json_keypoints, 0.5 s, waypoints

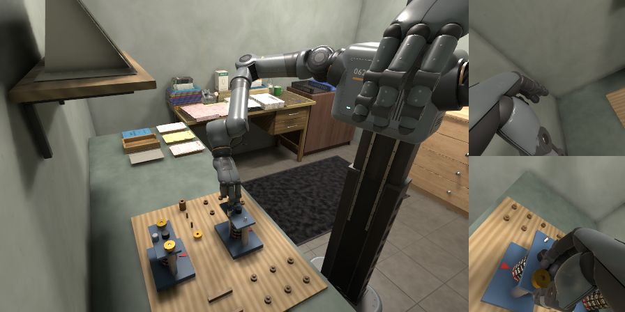R 485 -231 152, 1 -1 -100, 41 91 0, 31, tips 17 23 124, 26 70 125, 6 70 124, -13 41 67. L 579 180 586, 0 0 -100, -100 -1 0, 96, tips 17 13 122, 29 -106 123, 6 -107 125, -18 -107 121. Base. Camera 918 281 674, -57 -66 -48, -76 65 1
{"right": {"points": [484.3, -230.0, 272.5, 474.9, -253.9, 152.5, 495.7, -207.5, 152.4], "thumb": [16.6, 23.0, 123.9], "index": [25.6, 70.3, 124.9], "middle": [5.6, 70.2, 124.5], "ring": [-13.1, 40.6, 66.5]}, "left": {"points": [579.0, 180.3, 706.3, 520.6, 179.9, 586.5, 636.6, 180.7, 586.1], "thumb": [16.9, 12.6, 122.0], "index": [29.1, -106.0, 123.5], "middle": [5.6, -106.9, 124.6], "ring": [-18.0, -107.0, 121.0]}, "base": [0.0, 0.0, 0.000]}

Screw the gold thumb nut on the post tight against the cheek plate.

{"right": {"points": [485.0, -228.9, 272.6, 500.1, -250.0, 152.8, 471.1, -208.5, 152.5], "thumb": [16.4, 22.7, 123.7], "index": [25.7, 70.0, 124.8], "middle": [5.6, 70.4, 124.8], "ring": [-13.4, 41.2, 66.3]}, "left": {"points": [579.7, 180.6, 705.6, 521.2, 180.1, 585.9, 637.2, 180.9, 585.4]}, "base": [0.1, 0.0, 0.000]}
